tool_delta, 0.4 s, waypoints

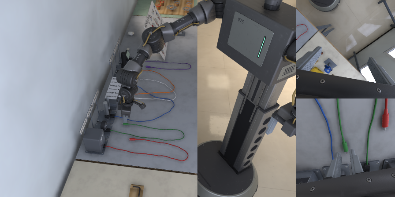R -124 1055 948, -14 99 1, -4 0 -100, 20. L 405 624 460, 0 100 0, 48 0 -87, 110. Camera 1956, 0 69 72, 100 0 0

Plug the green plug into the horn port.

R505501536500500502500 L500500500
